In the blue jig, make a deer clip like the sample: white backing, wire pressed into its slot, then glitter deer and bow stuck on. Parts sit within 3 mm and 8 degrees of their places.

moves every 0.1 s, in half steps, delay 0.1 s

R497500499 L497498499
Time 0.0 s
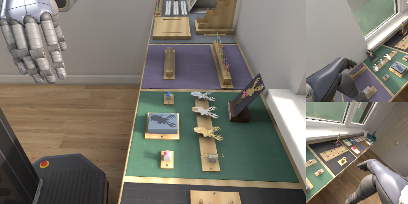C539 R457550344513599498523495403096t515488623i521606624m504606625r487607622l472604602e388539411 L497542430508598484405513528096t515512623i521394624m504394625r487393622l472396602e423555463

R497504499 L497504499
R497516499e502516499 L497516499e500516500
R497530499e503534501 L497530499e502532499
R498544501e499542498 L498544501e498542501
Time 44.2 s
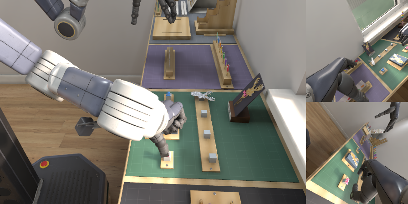C539 R505602341531595502508495600017t517524607i517569608m506543575r490540566l478539560e441573366 L497567430508598484405512528096t515512623i521394624m504394625r487393622l472396602e423580463

R498498501
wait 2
R500510500500498500500t500502500i500498500m500500499l501500499
R501522502500496500500m500500498r500500499l501500498
R500534500500496500500i500499500m500500499r501500500l501500500
R502542499500496500500m500500501r500500501l500500501
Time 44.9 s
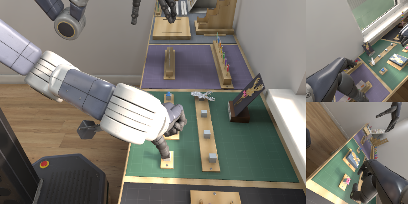C539 R505605341531595503507495600015t517525607i517568608m506543574r490540565l479539559e440574365 L497567430508598484405513528096t515512623i521394624m504394625r487393622l472396602e423580463

R500536500500496500500l500500501
R498524501
R498512501
R499504503
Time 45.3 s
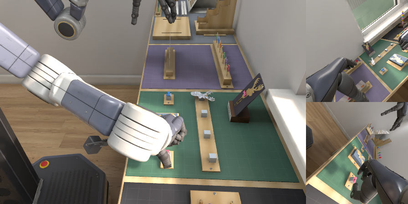C539 R505613341531595503504495600014t517526607i517568608m506543574r490540566l479539560e439575364 L497567430508598484405512528096t515512623i521394624m504394625r487393622l472396602e423580463

hold
R498500501
hold
hold
Rt501504500i501496500
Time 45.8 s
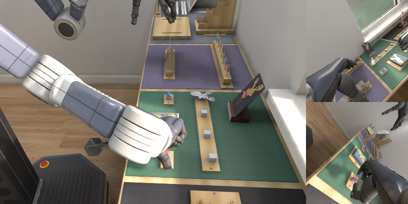C539 R505614341531595503504495600014t517526607i517568608m506543574r490540566l479539560e439575364 L497567430508598484405512528096t515512623i521394624m504394625r487393622l472396602e423580463

Rt501505500i501495500
hold
Rt500498500i500495500
Ri500495500
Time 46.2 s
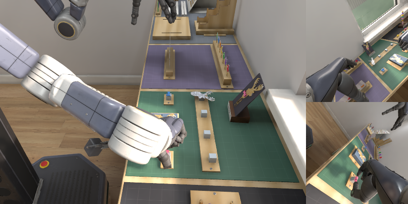C539 R505614341531595503504495600008t517529607i518562608m507543574r490540566l479539560e439575364 L497567430508598484405512528096t515512623i521394624m504394625r487393622l472396602e423580463

Ri500495500
Rt500500499i500500499
Rt500503499i500498499m500500498r500500498l500500498
R497498499i500498499m500500497r500500497
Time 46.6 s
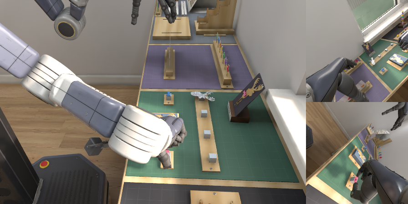C539 R505614341531595503504495600008t517528606i518560607m507543574r490540566l479539559e439575364 L497567430508598484405513528096t515512623i521394624m504394625r487393622l472396602e423580463

R498496501m500500497r500500497l501500497
R498490501t500503499i500497499m500500497r500500497
R499480503m500500497l501501498
R497468508i501496498m500500497r500501498l500501498
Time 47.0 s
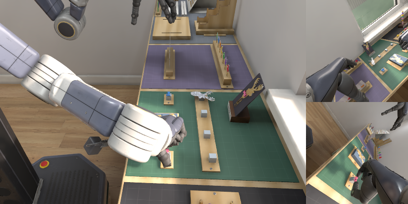C539 R505612341531595503504495600006t517530606i518560608m507543570r490540562l479539557e439575364 L497567430508598484405512528096t515512623i521394624m504394625r487393622l472396602e423580463

R495460519r500501498e506492517
R490466540500500504500t500502499i501496498m500501498l500500498e498496529
R485480561499500509500r500501498l500500499e485504534
R482492580501500513500e475508540
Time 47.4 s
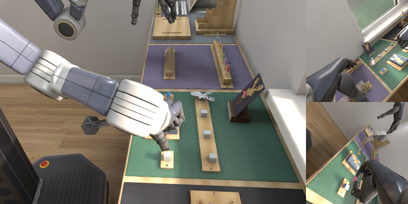C539 R504605348529596503504495600005t517531606i519559607m507544567r490541560l479540554e439574367 L497567430508598484405512528096t515512623i521394624m504394625r487393622l472396602e423579463

R481496591501502513500e469508542
R481498584499502513500e471506537
R482500571500500511500e477504528
R487506550500500506500e484502519
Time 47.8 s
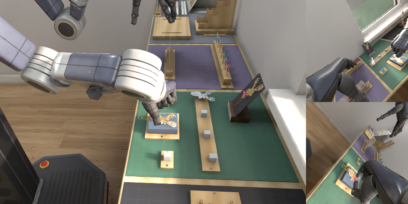C539 R500605366519598502506497600005t517532606i519559607m507544567r490541559l478540554e433576376 L497567430508598484405513528096t515512623i521394624m504394625r487393622l472396602e423579463

R492514529501500504500
R495518515501500504500
R498518505
R498510501
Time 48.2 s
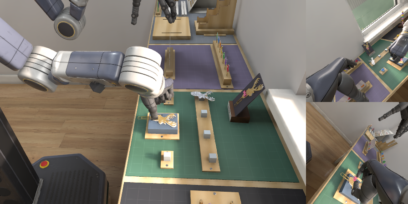C539 R499608372516599503506496600004t517532606i519558607m507544567r490541559l478540554e429577379 L497567430508598484405513528096t515512623i521394624m504394625r487393622l472396602e423579463

R497504499
hold
hold
hold
R500500500499500503500
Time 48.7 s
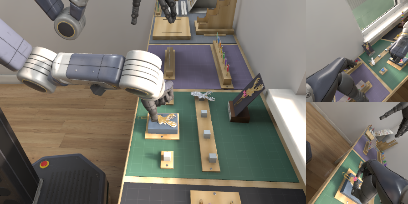C539 R498609372516599503506496600004t517532606i519558607m507544567r490541559l478540554e429577378 L497567430508598484405513528096t515512623i521394624m504394625r487393622l472396602e423579463

R500502500498502507500
R500502500499504513500
R503502501498504518500
R503504501496506519500
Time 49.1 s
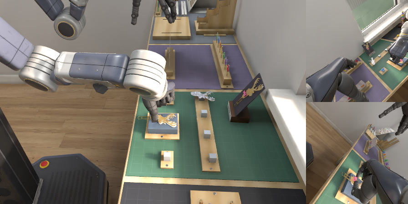C539 R499610372508600502508498600004t517532606i519558607m507544567r490541559l478540554e432575378 L497567430508598484405513528096t515512623i521394624m504394625r487393622l472396602e423579463

R502504499496506519500
R500504500497504514500
R500504500497502510500
R498508501
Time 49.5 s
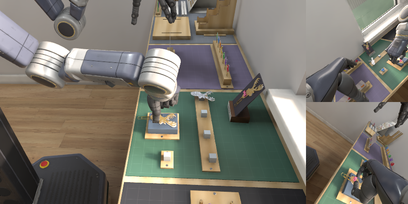C539 R499611372497600499511501599004t517532606i519558607m507544567r490541559l478540554e435573378 L497567430508598484405513528096t515512623i521394624m504394625r487393622l472396602e423579463

R498510501
R498508501
R498504501
hold
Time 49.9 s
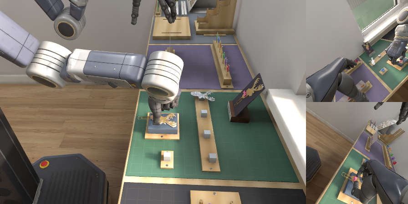C539 R499613372495600499512502599004t517532606i519558607m507544567r490541559l478540554e436573378 L497567430508598484405513528096t515512623i521394624m504394625r487393622l472396602e423579463

hold
Ri500499500
Rt500500501i500500501
Rt500498500i500502500
Rt500496501i500503500
Rt500495501i500504500
